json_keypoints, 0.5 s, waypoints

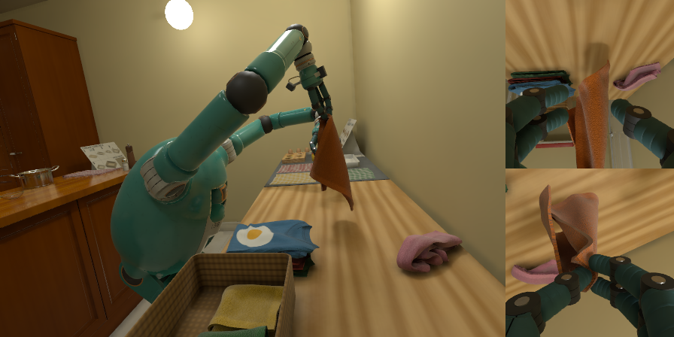R 535 -14 1138, 28 11 -95, 32 93 20, 0, tips 0 -6 146, 12 7 147, -12 7 147. L 536 209 989, 4 -77 -64, 100 -1 8, 37, tips 0 28 145, 12 -26 146, -12 -26 146. Base. Camera 512 -887 1156, -24 95 -18, 97 22 -12
{"right": {"points": [501.3, -26.9, 1252.2, 531.5, -23.2, 1135.7, 537.8, -4.7, 1139.6], "thumb": [0.0, -6.2, 146.0], "index": [11.5, 7.2, 146.9], "middle": [-11.5, 7.4, 146.8]}, "left": {"points": [530.6, 301.4, 1065.6, 564.2, 208.8, 991.4, 507.4, 209.4, 986.8], "thumb": [0.0, 27.6, 145.4], "index": [11.5, -26.5, 146.5], "middle": [-11.5, -26.5, 146.1]}, "base": [0.0, 0.0, 0.000]}

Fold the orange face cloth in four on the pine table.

{"right": {"points": [508.8, -21.4, 1256.0, 539.2, -25.7, 1139.5, 549.8, -9.2, 1143.4], "thumb": [0.0, 11.5, 136.7], "index": [11.5, -5.8, 141.1], "middle": [-11.5, -5.6, 141.0]}, "left": {"points": [518.7, 269.2, 1066.6, 556.0, 174.2, 998.2, 503.1, 170.8, 994.5], "thumb": [0.0, 25.9, 146.0], "index": [11.5, -24.6, 147.0], "middle": [-11.5, -25.0, 147.0]}, "base": [0.0, -0.2, 0.000]}
